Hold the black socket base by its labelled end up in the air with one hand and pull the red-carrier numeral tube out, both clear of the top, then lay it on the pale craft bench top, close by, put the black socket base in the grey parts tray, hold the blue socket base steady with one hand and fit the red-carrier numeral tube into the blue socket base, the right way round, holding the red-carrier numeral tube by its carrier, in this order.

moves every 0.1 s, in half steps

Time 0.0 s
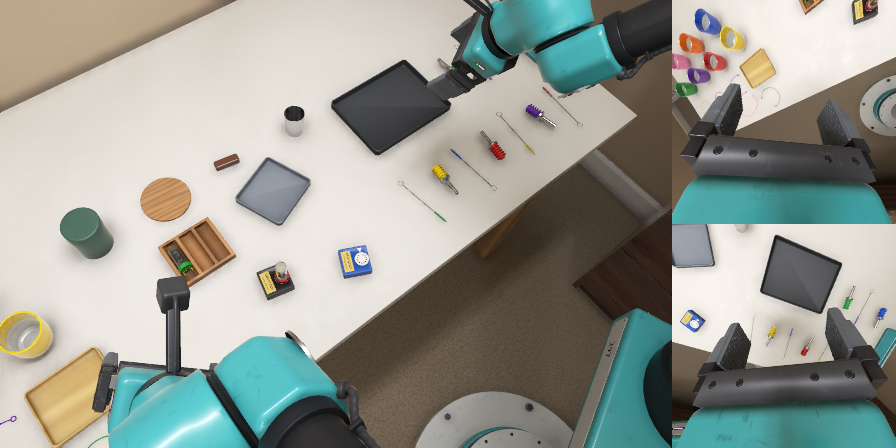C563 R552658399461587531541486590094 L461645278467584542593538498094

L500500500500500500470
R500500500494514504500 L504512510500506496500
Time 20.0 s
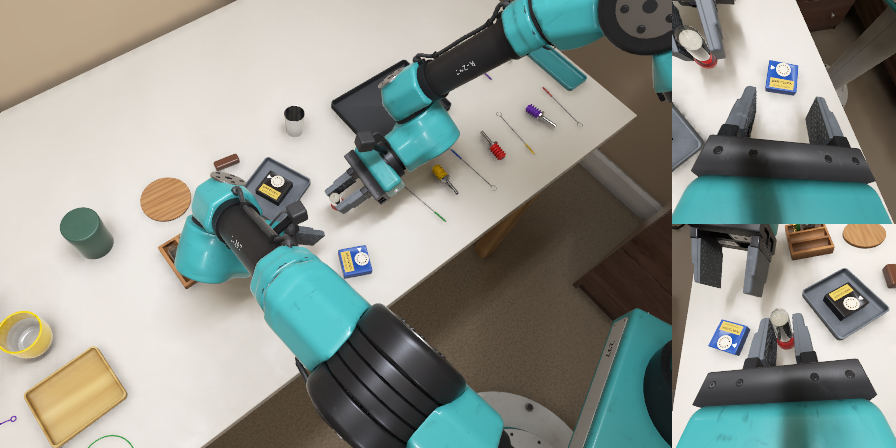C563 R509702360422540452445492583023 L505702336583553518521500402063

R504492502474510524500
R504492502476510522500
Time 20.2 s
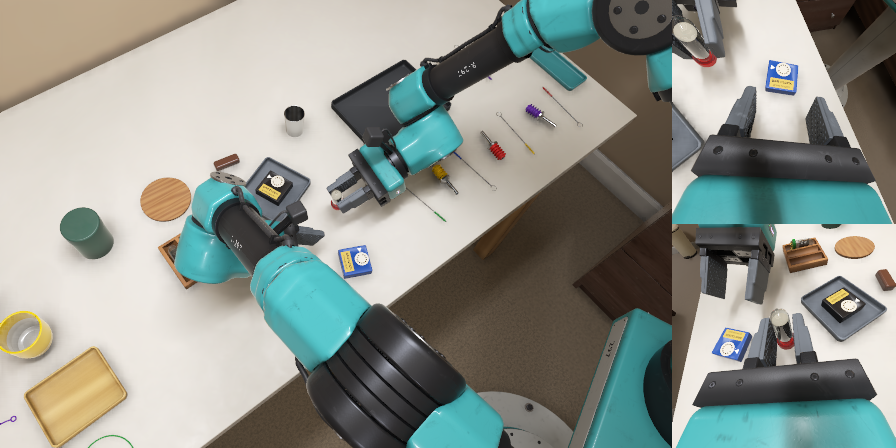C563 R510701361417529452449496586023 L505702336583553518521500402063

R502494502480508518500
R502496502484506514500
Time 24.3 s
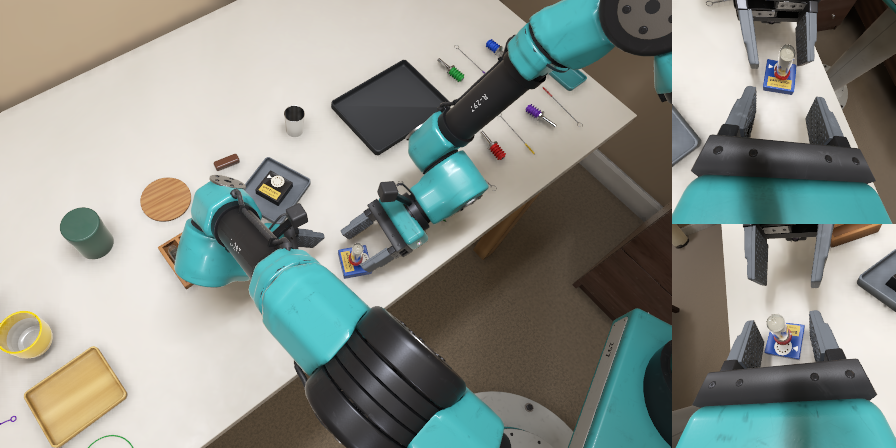C563 R518706339421542456452500588054 L505702335583553518522500402063

R490510482
R492504492
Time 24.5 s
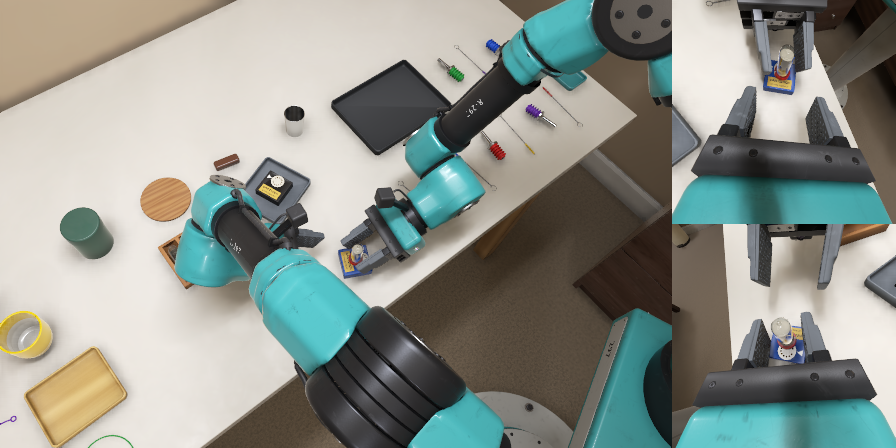C563 R517707337421542456451500587036 L505702335583553518522500402063

hold
R500500500
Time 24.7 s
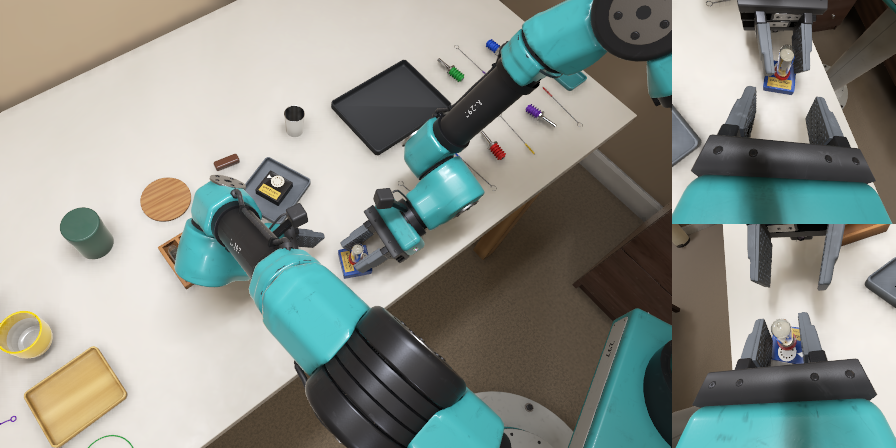C563 R517707337421542456451500587035 L505702335583553518522500402063

R500500500500500500465
hold
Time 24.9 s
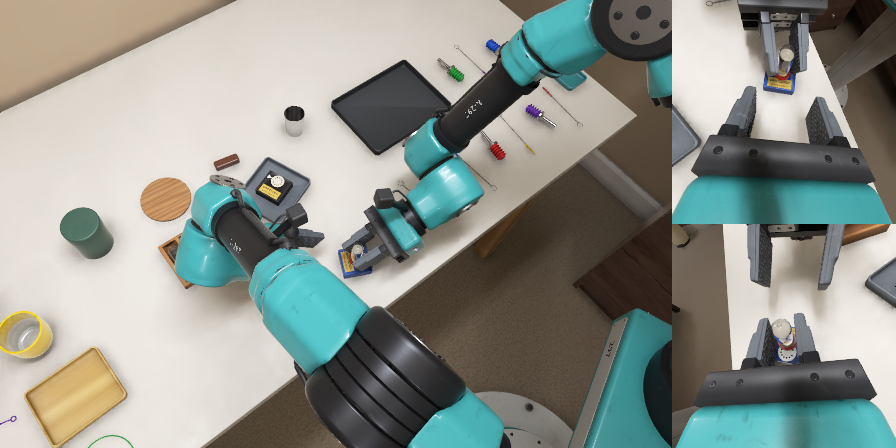C563 R517707337421542456451500587024 L505702335583553518522500402063

hold
hold
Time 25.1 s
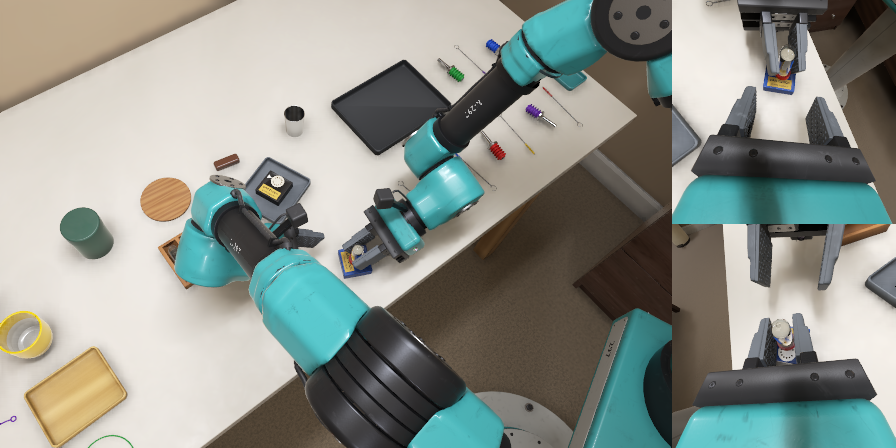C563 R517707337421542456451500587023 L505702335583553518522500402063

L510508504500500500497
L532524513
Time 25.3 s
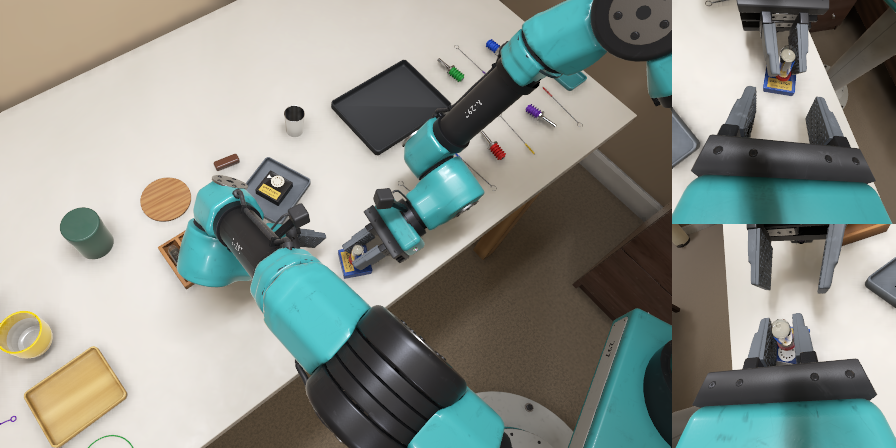C563 R517707337421542456451500587023 L506704336583553519522500402063

L544532517
L540530513
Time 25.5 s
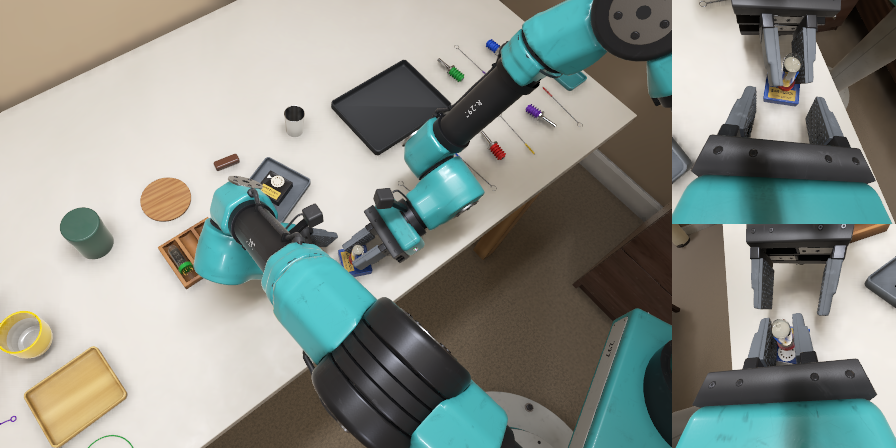C563 R517707337421542456451500587023 L511707338583553518522500402063

R500496500 L528524508
R502490500500504500500 L522520506
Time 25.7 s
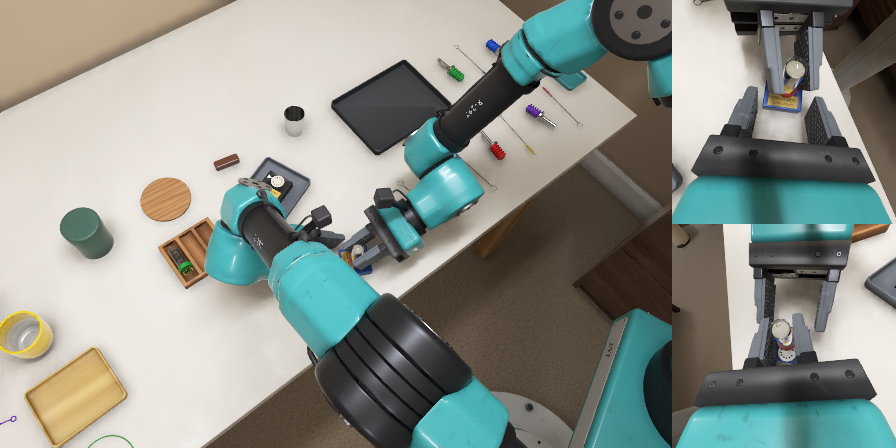C563 R517707337421542456452500588023 L514710339583553518522500402060

R504488502500510500500 L516514504
R506492504500518500500
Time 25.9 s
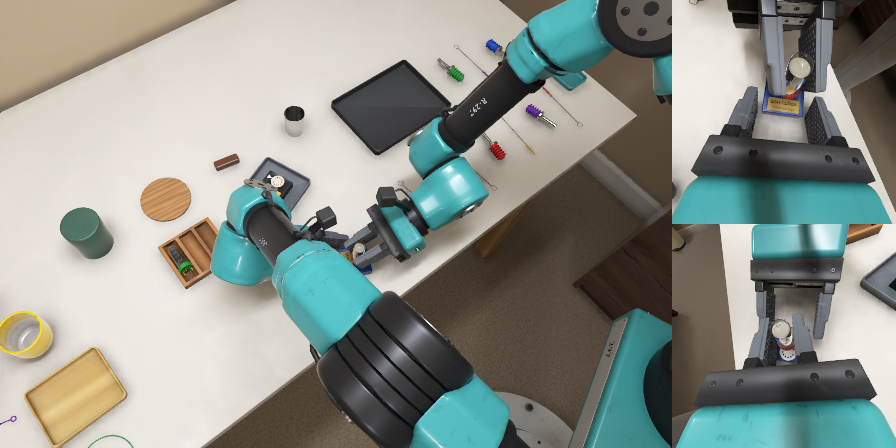C563 R517705337419542460456500590023 L516711339583553518522500402060

R506498504500524500500 L502502500500500500460
R508500504500528500500 L500500500500500500460
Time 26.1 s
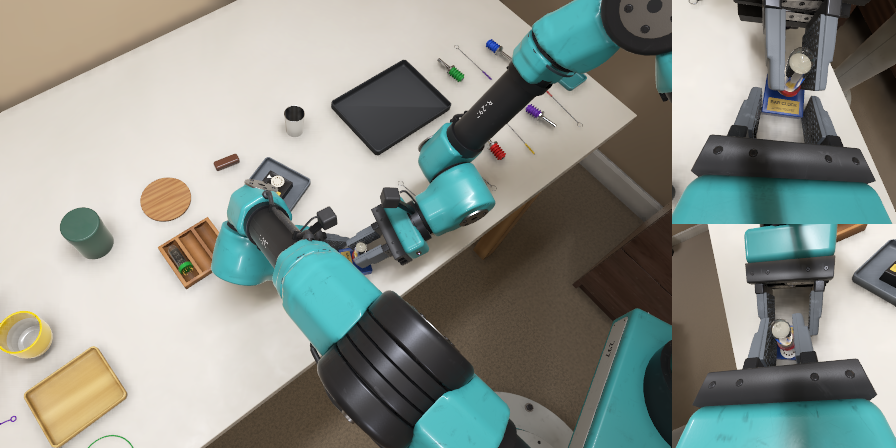C563 R518705338415542468465500594023 L516711339583553518522500402050

R510500504500528500500 L500500500500500500460
R508500504500522500500 L500500500500500500490
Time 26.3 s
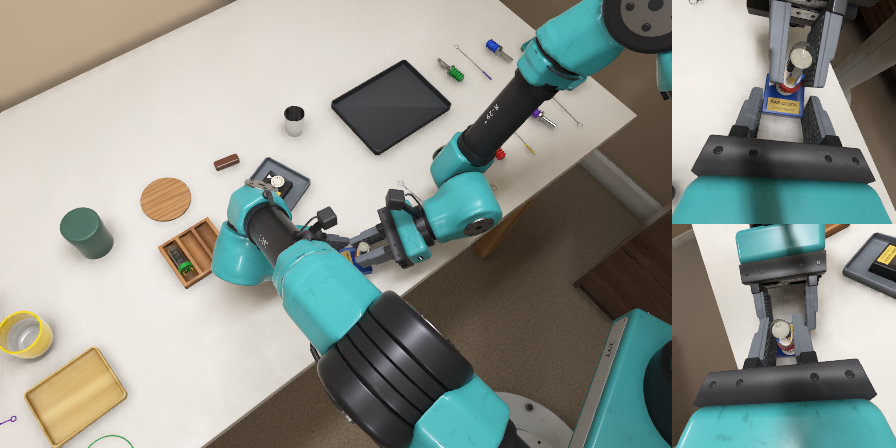C563 R519705338413543477475500597023 L516711339583553518522500402049

R506500504500514502500 L500500500500500500490
L500500500500500500490
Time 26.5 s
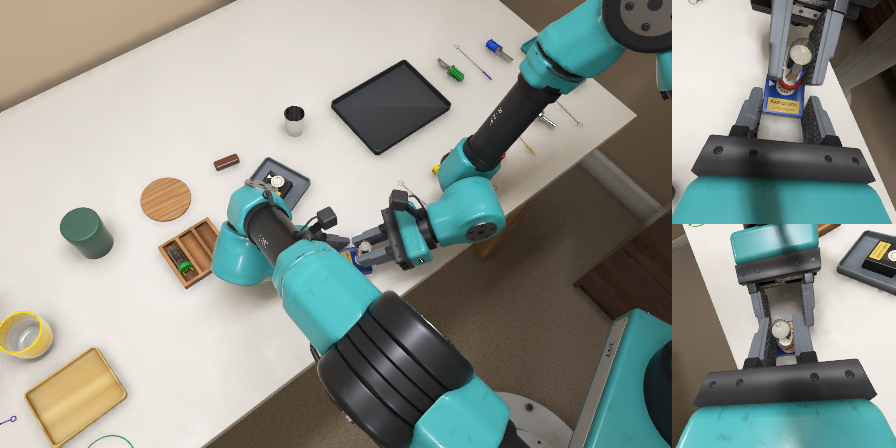C563 R519705339411542481479500598023 L516711339583553519522500402049

hold
hold
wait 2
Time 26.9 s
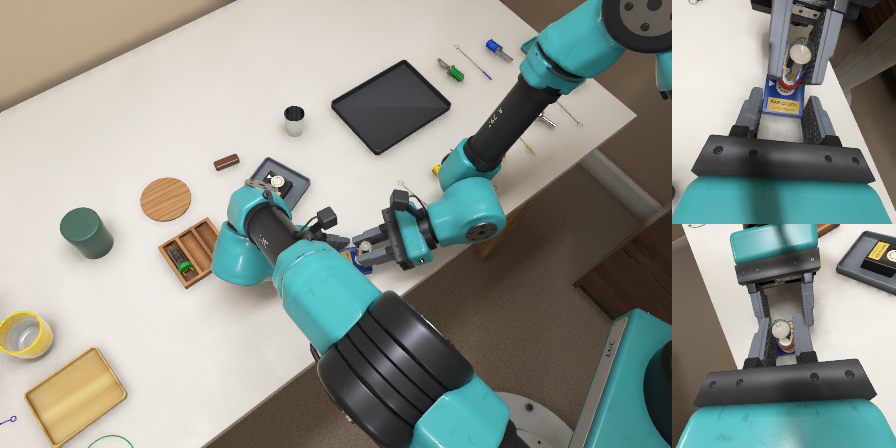C563 R519705339411542481479500598023 L516711339583553519522500402049

R498506500
R498512500
